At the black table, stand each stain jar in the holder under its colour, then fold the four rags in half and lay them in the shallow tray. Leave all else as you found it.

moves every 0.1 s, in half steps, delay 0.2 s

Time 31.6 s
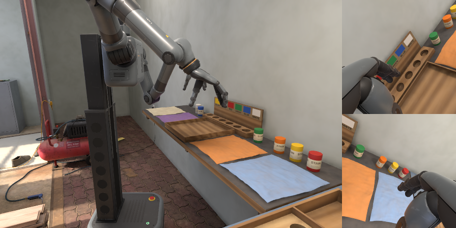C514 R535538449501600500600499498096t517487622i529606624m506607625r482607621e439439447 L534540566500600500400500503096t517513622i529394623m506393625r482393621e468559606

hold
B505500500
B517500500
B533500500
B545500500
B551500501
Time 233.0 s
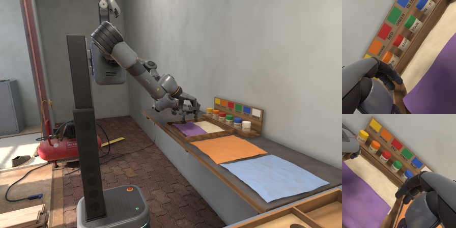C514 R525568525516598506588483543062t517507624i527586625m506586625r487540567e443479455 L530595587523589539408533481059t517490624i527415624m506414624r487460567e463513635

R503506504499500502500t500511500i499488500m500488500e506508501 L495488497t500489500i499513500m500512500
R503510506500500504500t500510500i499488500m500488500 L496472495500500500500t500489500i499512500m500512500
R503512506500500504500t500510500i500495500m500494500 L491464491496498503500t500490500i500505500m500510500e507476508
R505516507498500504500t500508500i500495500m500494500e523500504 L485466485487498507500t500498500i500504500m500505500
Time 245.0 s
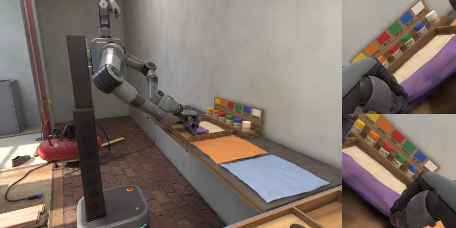C514 R531590532529595509589470534000t516537625i524551625m506550625r486543556e440516459 L519592575530595509407531479000t516461625i524449625m506449624r486457556e461515645

R479508493501500498500 L482508495
R479508493 L482508495
R481508494 L482506495
R486504497 L486504497501500498500
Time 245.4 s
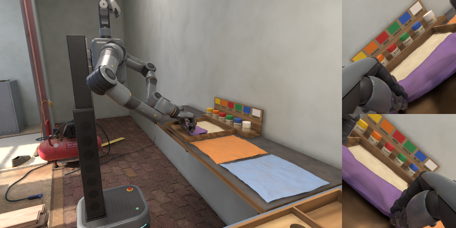C514 R526592530530595510588468535000t516537625i524551625m506550625r486543556e434517459 L515594573531595509408532479000t516461625i524449625m506449624r486457556e460517644

R490502497 L490502497
hold
hold
hold
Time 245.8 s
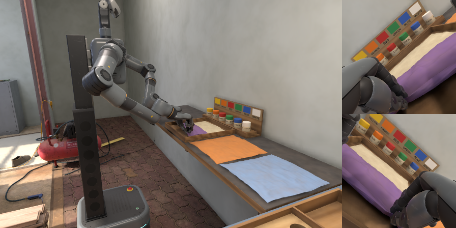C514 R523593529530595510588468535000t516537625i524551625m506550625r486543556e429518460 L512594573531594509408533479000t516461625i524449625m506449624r486457556e460518644

R498502499499502497500t503524491i499487495m500491495 L500502500t503476491m500508496
R496504498t502514495i500496498m500499498r500499503 L498502499t502486495i500502499m500501498r500502503
Rt501499498i501509501m500510500r500500506 Lt501502498i501492500m500491500r500501505
Rt501491499i501510499m500516500r500498509 Lt501511499i501491499m500485500r500502507
Rt501490499i502517499m500516500r500498507 Lt501513499i501485500m500485501
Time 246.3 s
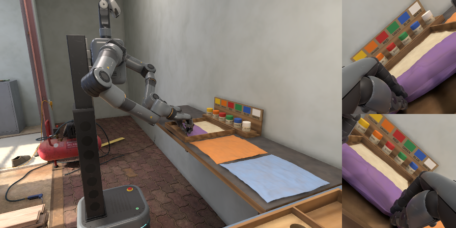C514 R523593528531594509588467534000t516537625i524551625m506550625r486542557e428519460 L512595573531594509408533479000t516461625i524449625m506449624r486457557e460518644

Rm500509500r500499505 Lt500512500i501487499m500491501r500501505
Rt500496500i501508500r500500502 Lt500505500i501493500r500501504
Rr500500501 Li500499499
Li500501500
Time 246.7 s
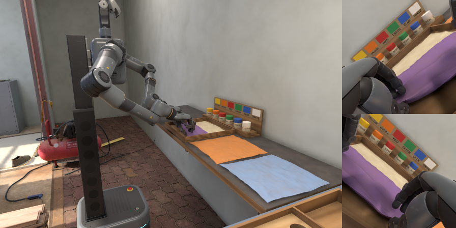C514 R523593528532594509588467534021t517528623i525564624m506566624r487540566e428519460 L512595572531594509408533479021t517472623i525435625m506434625r487459564e460518644

Rt500501500 Lt500499500
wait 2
R498488499t500494500i501506500m500506500 L496490500501500503500t500506500i501494500m500494500
R496476498501498503500t500488500i501511500m500511500 L494478499500498504500t500512500i501489500m500489500e506484506
R497464496499498506500t500483500i502516500m500516500 L494464499497498505500t500517500i502484500m500484500
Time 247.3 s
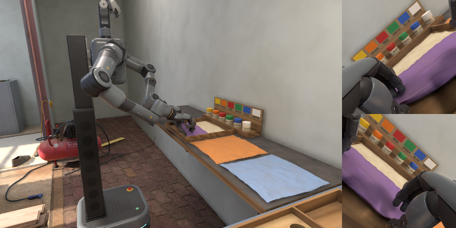C514 R523593528531594509588467534022t517528623i525567625m506567624r487540567e428519460 L512595573531595509408532479023t517473624i525434625m506433625r487460567e460518644

R501456494498496508500t500486500i501514500m500514500 L495456497498496508500t500514500i501486500m500486500
R505452496497494510500t500491500e550416479 L496452498497496510500
R507452495496494511500 L496450498497494510500
R511452497496496511500 L496452500496494511500m500499500
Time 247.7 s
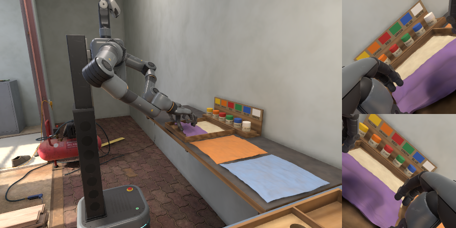C514 R523585527527596509589472536055t517511624i527583625m506583624r487540567e432509456 L510587572526596509407527477055t517489624i527417625m506417625r487460567e461515646

R514452496496496511500 L496452500496494511500e506478510
R516452495494494511500 L498452499497494510500
R517456498495494509500 L500454500497494510500
R515468501498496508500e517460507 L500466500498496508500
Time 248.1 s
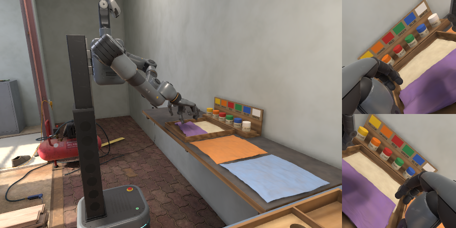C514 R526573526517598507589482541060t517509624i527585625m506585624r487540567e445485455 L509575572517598507406518471060t517491624i527415625m506415625r487460567e462510649

R511480501 L500480500497498505500
R505490498499500502500 L498490499
R501496498
hold
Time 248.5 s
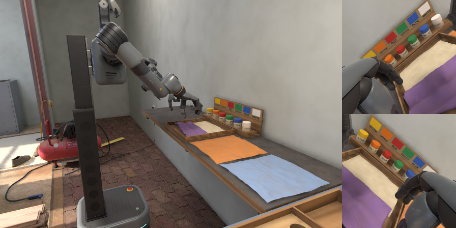C514 R528568527513599506589486543060t517509624i527585625m506585624r487540567e447479456 L509570572512599505406513469060t517491624i527415625m506415625r487460567e462509650

hold
R497500514t500504500i500498500m500497500e506506501 L499500515t500497500i500503500m500503500
R491500534t500505500i500496500m500495500e516514504 L493500533i500501500m500501500
R485502556499500502500e539506512 L487502552t500491500i500504500m500504499r500500499
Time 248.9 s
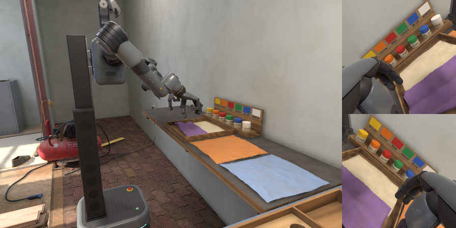C514 R528568527513599506589486543060t517509624i527585625m506585624r487540567e448479456 L509569572512599505406513469060t517491624i527415625m506415625r487460567e462508650

R481502567t500501500i500500499m500500501 L483502564501498503500t500497500i500503500m500504500r500499500
R485500560497500501500t500506500i500498500m500498500r500500499 L486500559t500494500i500504500m500504500r500500499e481488551
R489500544497502501500t500501500m500499500r500500501 L490500547499500502500t500501500i500502500m500501500r500500501e484484541
R491500536t500506499i500496500m500496499r500500499 L490500540
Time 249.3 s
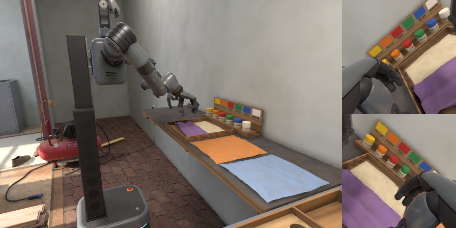C514 R524568539512599505589487543052t517513624i527582625m506582625r487540567e455479458 L506570583511599505406512468050t517485624i527419625m506419624r487460566e459508659

R486500547t500498500i500499500m500499500r500500501 L487500545
R482500563501500503500 L484500558501498503500
R479502575m500501500 L485500569
R480502578499500502500m500501500 L485500574499498502500e459480558
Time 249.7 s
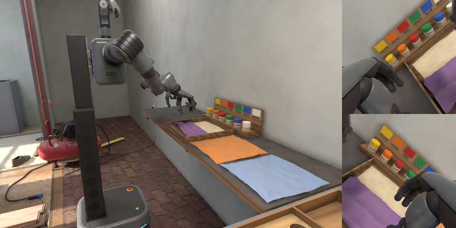C514 R521569551511599505590488542047t517515623i527580625m506579624r487540567e462491460 L503569595510599505406511468050t517486624i527420625m506420624r487460567e453505672

R481500576496500503500 L483502573e456476556
R480500574 L482500570499500502500e453474552
R479502571499500502500 L483500568
R481502572501502503500e535572558 L482500570501498503500
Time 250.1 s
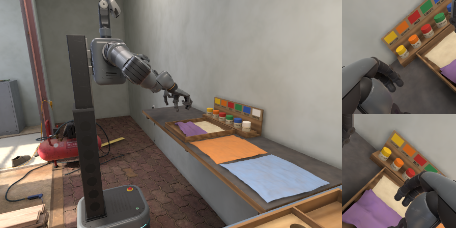C514 R518569566509600503590490542049t517514624i527580625m506580624r487540567e466508465 L500570609509599504406510467050t517486624i527420625m506419624r487460567e446501681

R480500574e535564565 L481500572
R479500575499500502500e533558568 L484500571499498502500
R482500563 L487500561
R489500542 L489500542499500502500
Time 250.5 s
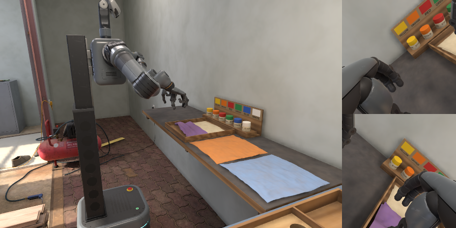C514 R513569581508600503591492541049t517514624i527580625m506580624r487540567e474525478 L496570624508600504406509466050t517486624i527420625m506419624r487460567e434496692

R493500521 L493500521
R499500506 L499500506
hold
hold
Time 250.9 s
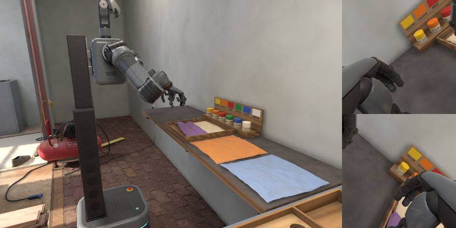C514 R511569590507600502591492541049t517514624i527580625m506580624r487540567e478532488 L494570632507600503406507466050t517486624i527420625m506419624r487460567e425493697

hold
B500500498
B500500494
B500500487
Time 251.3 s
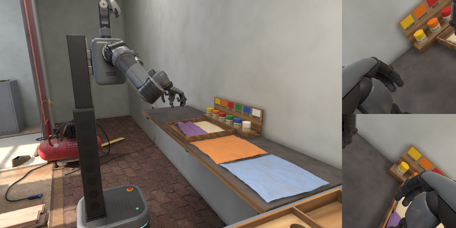C514 R511569590507600503591492541049t517514624i527580625m506580624r487540567e478532488 L494570632507600503406507466050t517486624i527420625m506419624r487460567e425493697

B500500479
B500500472
B500500466
R499500497500502500500 L499500497 B500500460
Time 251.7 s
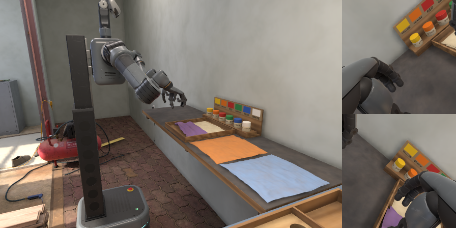C514 R512569585507600502593492537049t517514624i527580625m506580624r487540567e475532485 L496570628507600503405507470050t517486624i527420625m506419624r487460567e429493696

B500500455
B500500449
B500500444
L501500498 B500500439
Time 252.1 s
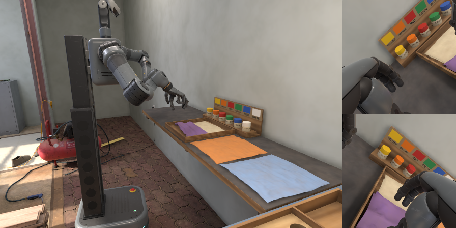C514 R512570570507600501597493524049t517514624i527580625m506580624r487540567e464532476 L503570614507600502402507483050t517486624i527420625m506419624r487460567e444493691

B500500435
B500500430
B500500426
B500500423
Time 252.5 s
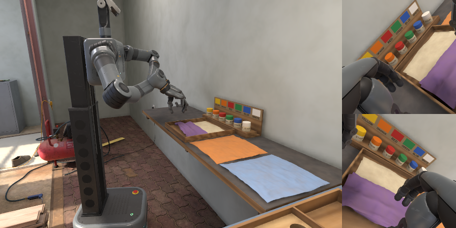C514 R510570548507600500600493506049t517514624i527580625m506580624r487540567e445532465 L509570593507600500400507501050t517486624i527420625m506419624r487460567e465493680

B500500421
B500500418
R498500499 B500500417
B500500415
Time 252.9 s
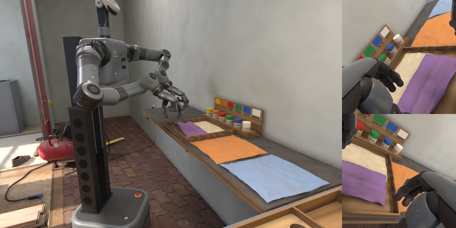C514 R501570522507600498598493482049t517514624i527580625m506580624r487540567e420532457 L511570566507600499403507525050t517486624i527420625m506419624r487460567e488493662

L498498499 B500500416
B500500415
B500500416
B500500417
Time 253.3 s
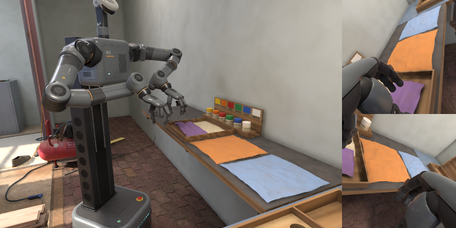C514 R485570497507600496590493458049t517514624i527580625m506580624r487540567e390532454 L506570537507600497413507548050t517486624i527420625m506419624r487460567e507493636

B500500420
B500500422
B500500425
B500500428
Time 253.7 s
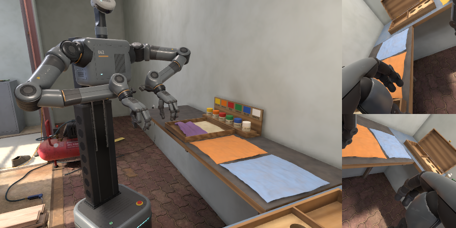C514 R463570477505600495577493437049t517514624i527580625m506580624r487540567e361532460 L494570511506600495427507568050t517486624i527420625m506419624r487460567e520493606

B500500432
B500500437
L502500501 B500500442
B500500447
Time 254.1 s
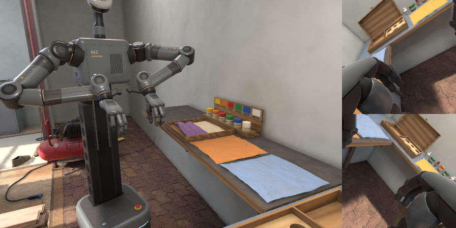C514 R441570465504600494562493422049t517514624i527580625m506580624r487540567e337532470 L478570492505600494444507582050t517486624i527420625m506419624r487460567e524493578

R502498501 B500500452
B500500458
B500500465
B500500471
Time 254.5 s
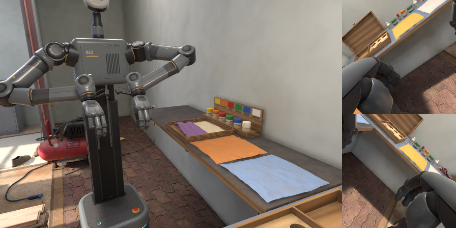C514 R424569459503600493549493413049t517514624i527580625m506580624r487540567e321532481 L465570480504600494458507590050t517486624i527420625m506419624r487460567e524493556

R502500501 L501500503 B500500477
B500500484
R502500501 L504500502 B500500491
hold
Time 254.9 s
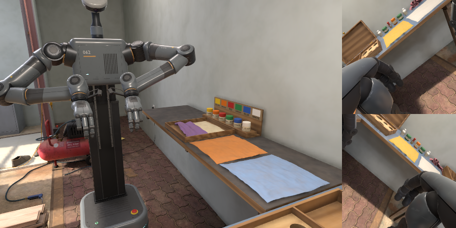C514 R415569457503600493541493409049t517514624i527580625m506580624r487540567e313532489 L457570474503600493465507593050t517486624i527420625m506419624r487460567e522493545

hold
B500500500
B503500500
B509500499
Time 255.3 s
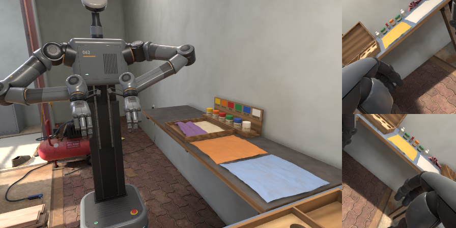C514 R414569457502600493540493409049t517514624i527580625m506580624r487540567e312532490 L456570474503600493466507594050t517486624i527420625m506419624r487460567e521493543

B517500499
B525500498
B533500497
B541500496
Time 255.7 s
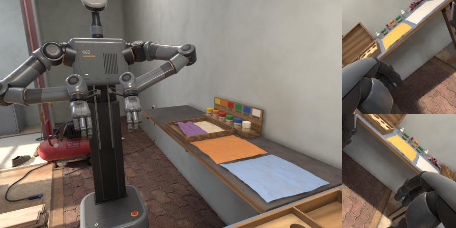C514 R415569453503600493540492409049t517514624i527580625m506580624r487540567e313532487 L458569470503600493466508594050t517486624i527420625m506419624r487460567e523493539

B547500495
B553500495
B558500494
B562499494
